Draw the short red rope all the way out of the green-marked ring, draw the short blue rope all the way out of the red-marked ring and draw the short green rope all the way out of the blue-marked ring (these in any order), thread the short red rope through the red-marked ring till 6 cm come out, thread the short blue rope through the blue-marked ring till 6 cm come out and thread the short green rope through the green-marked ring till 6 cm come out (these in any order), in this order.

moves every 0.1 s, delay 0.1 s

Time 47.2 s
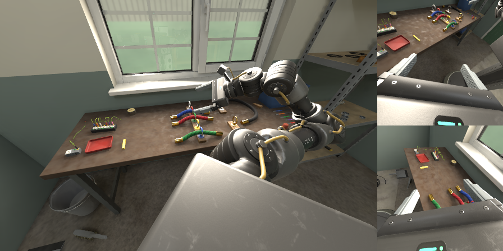C540 R507566371416546530512462592110e609571327 L384574284562549561573495432110e365550181

hold
R500499500 L500499500
R500496500e500496500 L500496500e500496500
R500491500e500491500 L500491500e500491500
R500486500e500486500 L500485500e500485500
R500481499e500481500 L500481499e500481500
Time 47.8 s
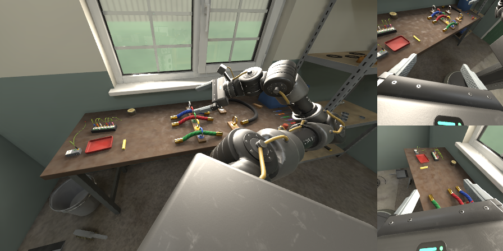C540 R507566371416546530512462592110e609570327 L384574284562549561573495432110e365549181

R500477499e500477500 L500477500e500477500
R500473500e500474501 L500474500e500475500
R500472500e500474501 L500473500e500475500
R500473500e500475501 L500473500e500475500
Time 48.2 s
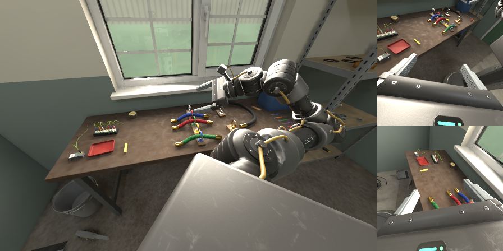C540 R507565371416546530512462592110e609569327 L384573284561549561573495432110e365548181

R500477500e500478500 L500477500e500477500
R500478500e500479500 L500478500e500478500
R500479500e500479500 L500479500e500480500
R500480500e500481499 L500480500e500481500
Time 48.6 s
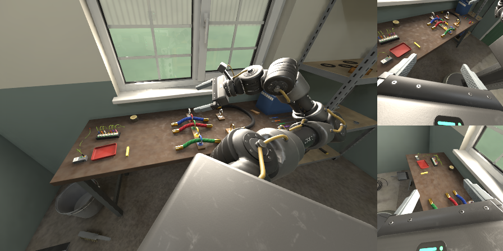C540 R507564371416546530512462592110e609570327 L384572284561549561573495432110e365549181

R500479500e500479499 L500479499e500479500
R500477500e500477499 L500477499e500477500
R500475500e500475500 L500475500e500474500
R500474499e500475500 L500475500e500475500
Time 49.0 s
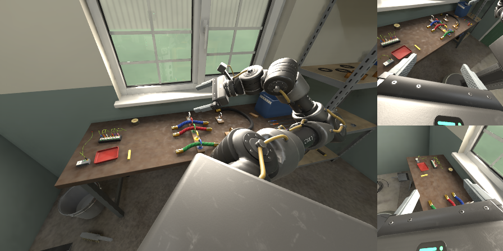C540 R507565371416546530512462592110e609569327 L384573284562549561573495432110e365549181

R500475500e500475500 L500475500e500475500
R500475500e500475500 L500475500e500475500
R500474500e500475500 L500474500e500474500
R500473499e500474500 L500473500e500474500
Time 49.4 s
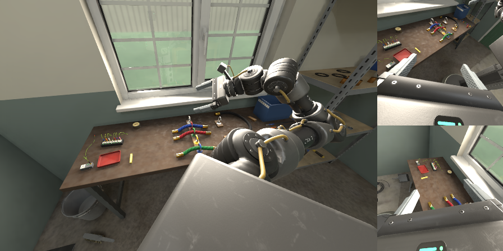C540 R507565371416546530512462592110e609569327 L384573284561549561573495432110e365548181

R500475499e500475500 L500475500e500475500
R500476500e500476500 L500476499e500476500
R500476500e500476499 L500476500e500476500
R500474500e500474500 L500474500e500474500
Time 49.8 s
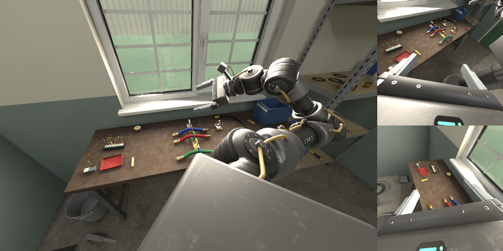C540 R507565371416546530512462592110e609569327 L384572284561549561573495432110e365548182

R500475500e500475499 L500475500e500475500
R500475500e500475500 L500475499e500474499
R500474500e500474500 L500474499e500474500
R500473500e500474500 L500474500e500474500
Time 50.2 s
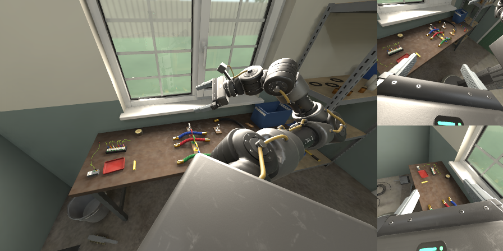C540 R507565371416546530512462592110e609570327 L384573284561549561573495432110e365550181

R500473500e500473500 L500473500e500474500
R500475500e500475499 L500475500e500475500
R500477500e500477499 L500477500e500476500
R500480499e500479498 L500480500e500478500
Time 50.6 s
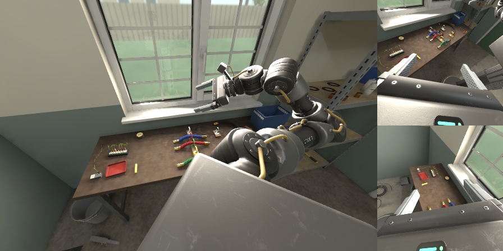C540 R507565371416546530512462592110e609570327 L384573284561549561573495432110e365550181

R500485499e500483498 L500485500e500482499
R500490500e501488498 L500489500
R500494500e500494500
hold
